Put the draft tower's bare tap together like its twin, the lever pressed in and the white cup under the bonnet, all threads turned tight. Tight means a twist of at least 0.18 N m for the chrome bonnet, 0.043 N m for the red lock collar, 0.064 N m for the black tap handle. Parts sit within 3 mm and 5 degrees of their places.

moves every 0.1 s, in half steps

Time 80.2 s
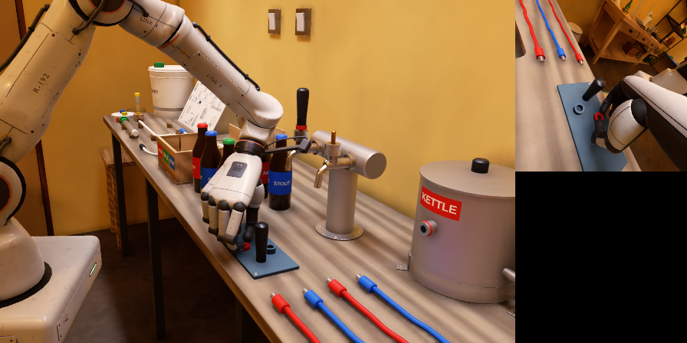C518 R492610475500600501460501408006t525546655i526585657m509562605r486557594l470555584e433486455

Rt500504498i500497498m500499495r500500496l501501496
Rt500505498i500495498r500500496
Rm500500495r500500496l501501496
Ri501495498m500500495r500500496l501501497
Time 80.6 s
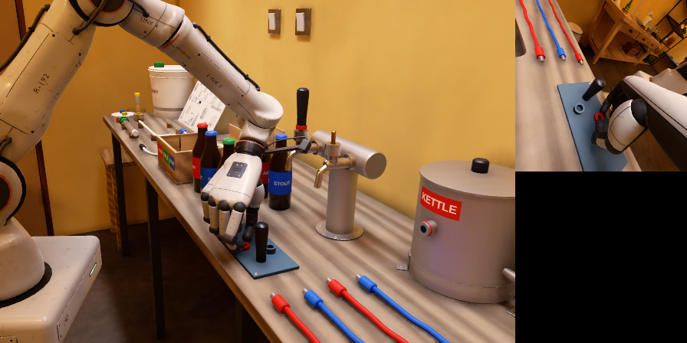C518 R492610475500600500460501408006t524546654i525584656m509561600r486557589l470557580e433486455

R499500497m500500496r500500496l501501497
Rm500500496r500501496l500501497
Rm500500496r500501496l500500497
Rm500500496r499501496l500501497
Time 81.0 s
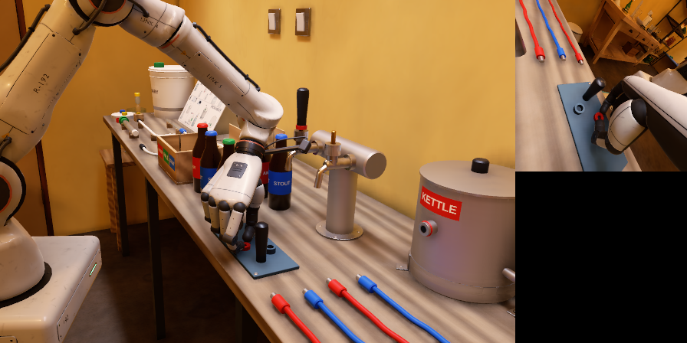C518 R492610475500600500460501408006t524546654i525584656m509561594r486558584l470558576e433486455

Rm500501497r499501496l500501497
hold
R496484495m500502498r500502498l500501498
R490454494
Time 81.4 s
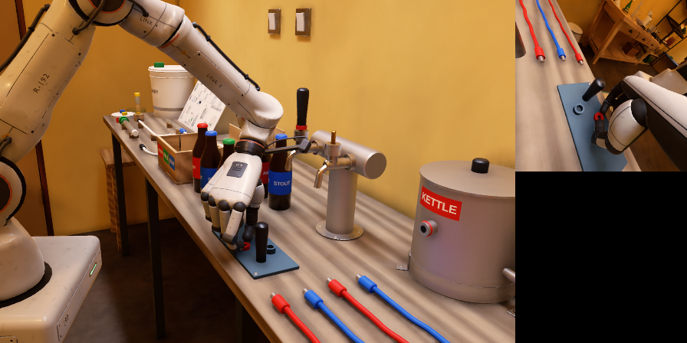C518 R492609474500600500460501408006t524546654i525584656m509563590r486559580l469559573e432486455

R480422490
R472398485
R473384483499486502500
R484380488499464502500
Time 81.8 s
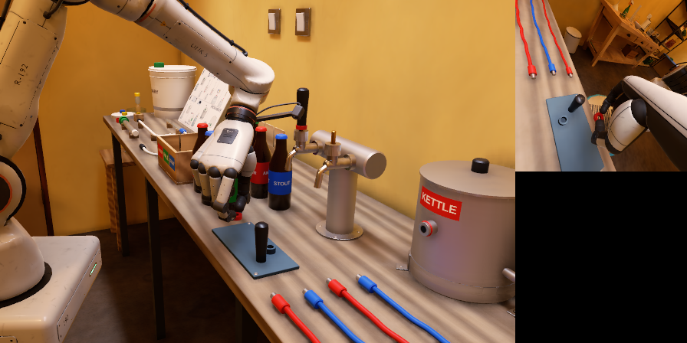C518 R487588472501600501464501407007t524546654i525584656m509564590r486560580l469560572e421477447

R504398493497438501500
R528426501497414501500
R543450506497400501500
R548460509498394499500
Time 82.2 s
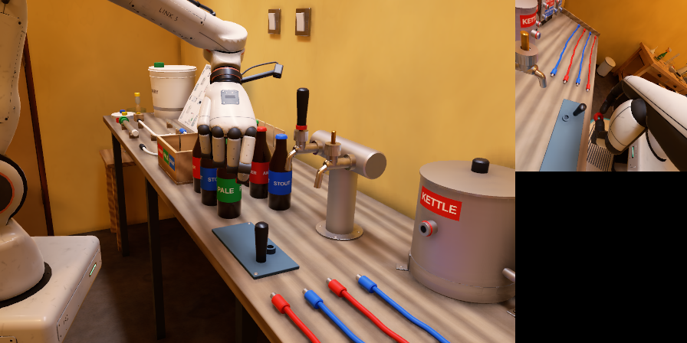C518 R492571472499600501524501403007t524546654i525584656m509564590r486560580l469560572e407471438

R548464509499392497500
R550462511499390497500
R547462508502398497500
R541466507502410497500
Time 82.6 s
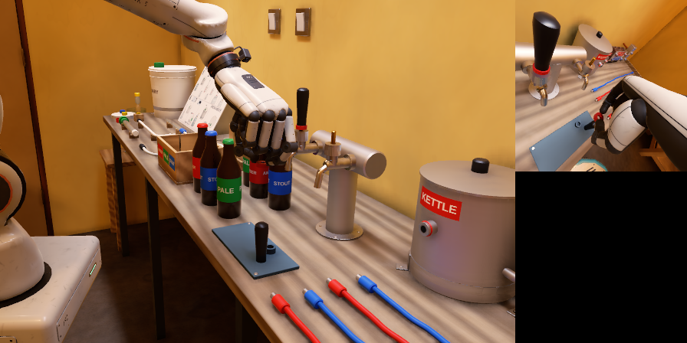C518 R503563474498600500586502449007t524546654i525584656m509564590r486560580l469560572e394469426

R536470506502420497500
R532474506502432497500
R530478505503440495500
R526480504505448496500
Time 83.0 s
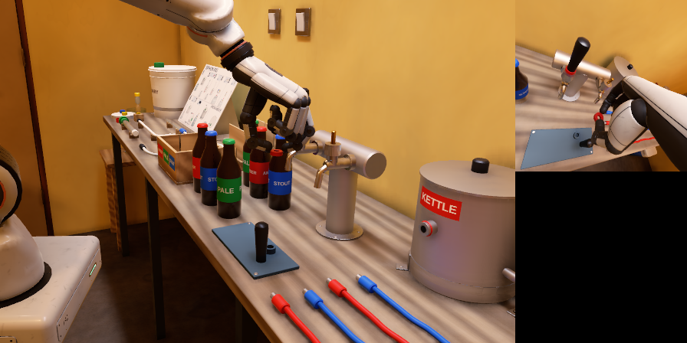C518 R510558476499600499600501502007t524546654i525584656m509564590r486560580l469560572e389469423

R524480503504452498500
R523482501504456498500
R523484501503458499500
R522482502501458498500
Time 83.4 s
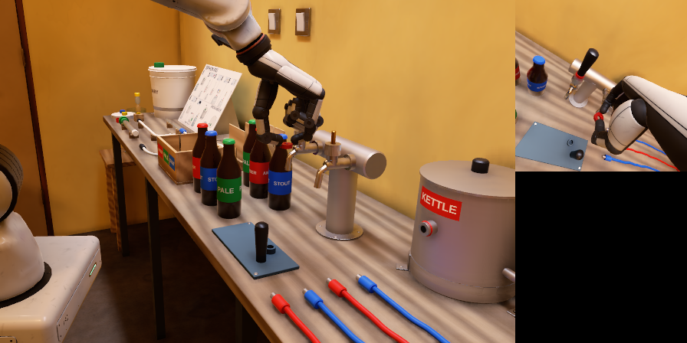C518 R515554477500600499593501536007t524546654i525584656m509564590r486560580l469560572e392469424

R521484504501456498500
R521484504503454499500
R524482503504450500500
R528480504504444500500
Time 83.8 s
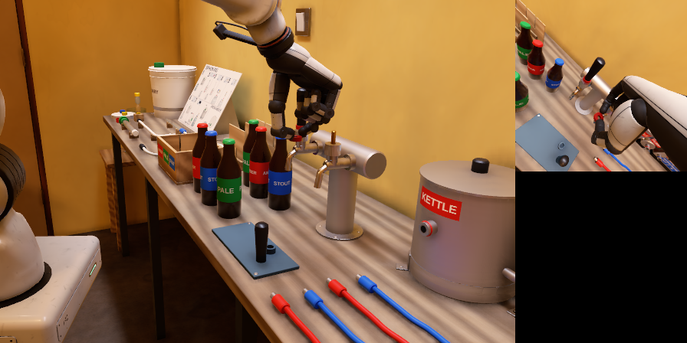C518 R520551478501600499575500566007t524546654i525584656m509564590r486560580l469560572e400469426

R530480505502442501500
R532478506502434501500
R535474505502428501500
R535474505502428501500
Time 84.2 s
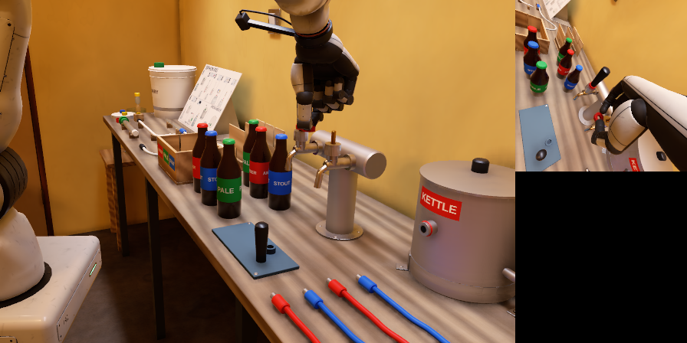C518 R527546479502600499534500594007t524546654i525584656m509564590r486560580l469560572e418473428

R535476505501430503500
R530480505501436503500
R526482504501442503500
R523486505501450503500
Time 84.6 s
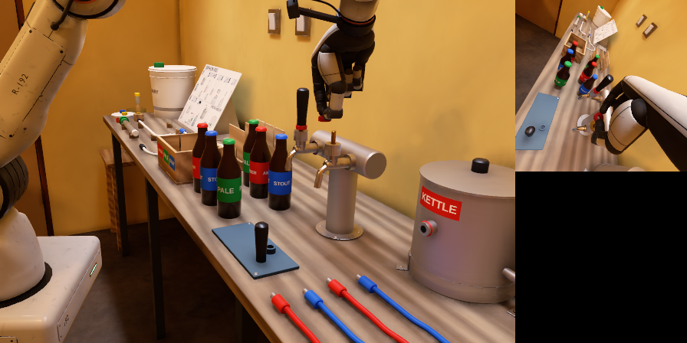C518 R534541480502600500485500599007t524546654i525584656m509564590r486560580l469560572e441485431

R521496504500458504500
R515510502500466504500
R506512502501480503500
R500506500499494502500
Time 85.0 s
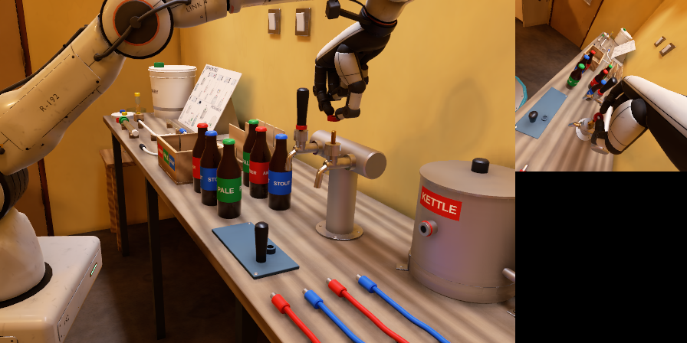C518 R538542481501600501461500592007t524546654i525584656m509564590r486560580l469560572e455497434

hold
hold
R499514497
R500526496t502505498r499501499
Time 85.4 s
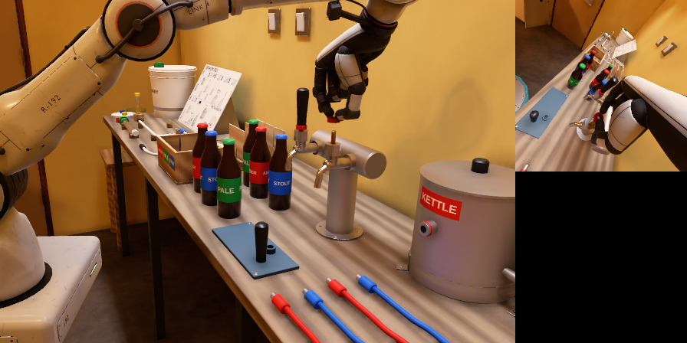C518 R538543481501600500460500592007t524546654i525584656m509564590r486560580l469560572e455498435

R499526497t502506498
R499518497500500500500
R498514499
R498516499
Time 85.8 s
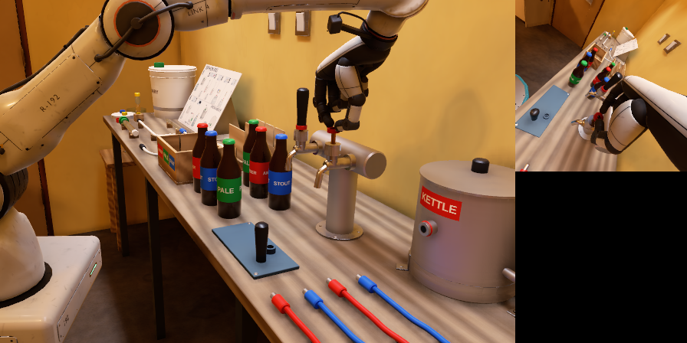C518 R538548481500600500460500592007t525546655i525584657m509564590r485561579l469560572e455497434

R498520499
R497514498
R497508498
hold
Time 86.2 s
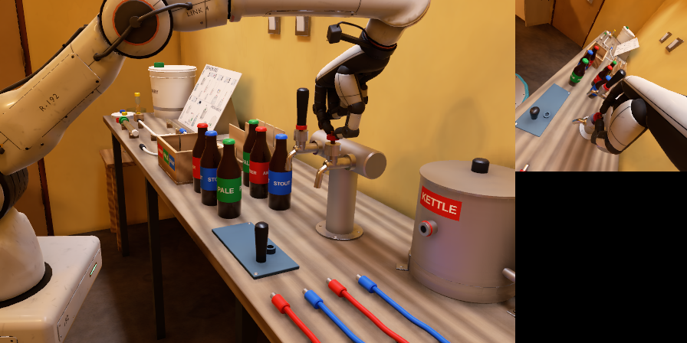C518 R538551481500600500460500592007t525546655i525584656m509564590r485561579l469560572e455497434

hold
R499504497500528500500
R500504496500558500500
R497502493500572500500
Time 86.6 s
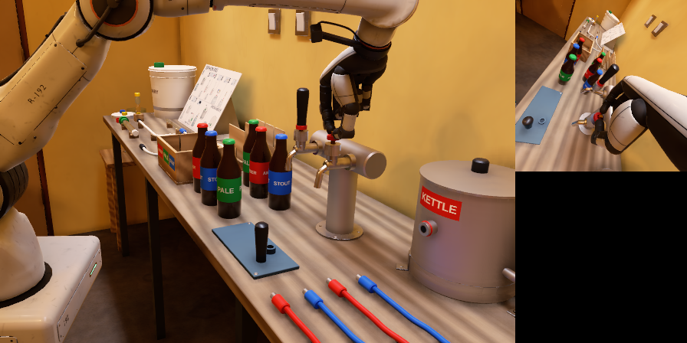C518 R539551481499600500487500599007t524546655i526584656m509564590r485561579l469560572e448491433

R497502493501578498500
R497502493500582496500
R497502493500580496500
R497502493499576497500
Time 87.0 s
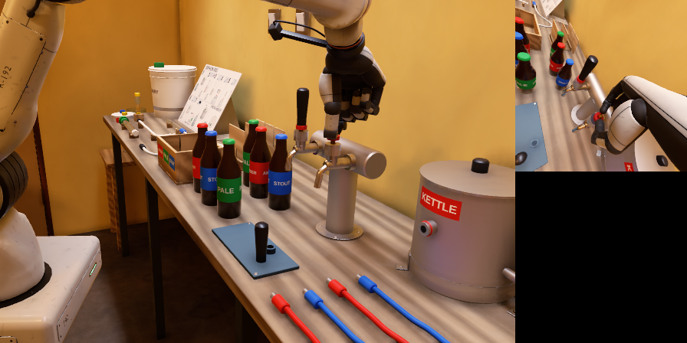C518 R539551480499600500546500589007t524546655i526584656m509564590r485561579l469560572e430478430

R496502495499568497500
R496502495500564496500
R495502497499560497500
R495502497498554499500
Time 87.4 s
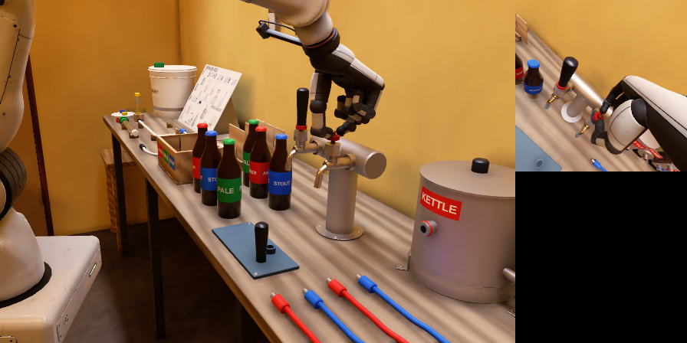C518 R539551479499600501581500558007t525546655i526584656m509564590r485561579l469560572e417473430

R495504497497550498500
R495504497497550498500
R495502497498550499500
R497502498498550499500
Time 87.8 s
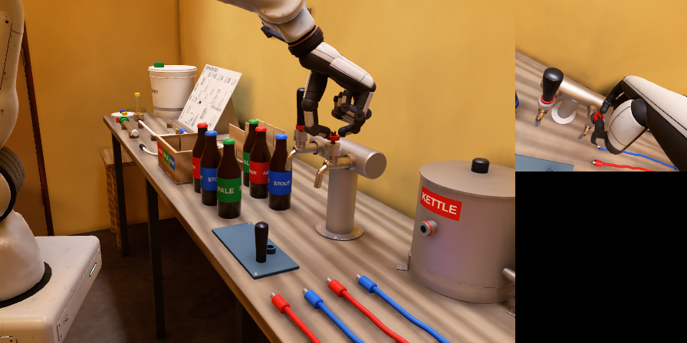C518 R538551479500600501597500523007t525546655i526584656m509564590r485561579l469560572e411471431

R496504500498552499500
R494504498497556501500
R494504498497562501500
R496504500497574501500
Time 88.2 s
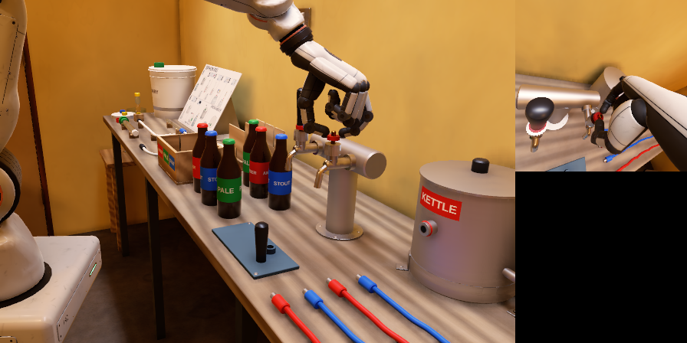C518 R537551479500600501598500478007t525546655i526584656m509564590r485561579l469560572e411472433

R496502500497586501500
R496502500497590501500
R496502500497590501500
R494502501499588502500
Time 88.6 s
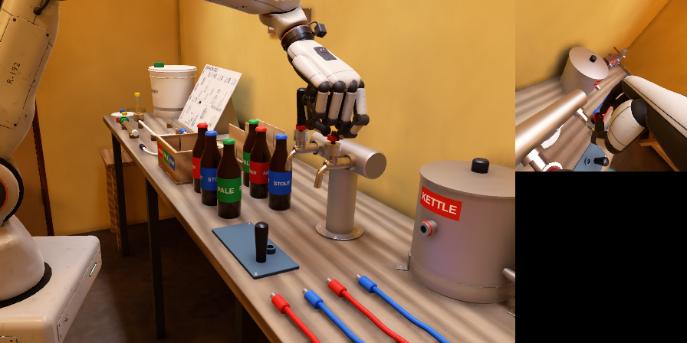C518 R536551479501600501563500422007t525546655i526584656m509564590r485561579l469560572e422477443

R497502501498582503500
R497502501498578503500
R497502501498572503500
R497502501499564502500t501505498
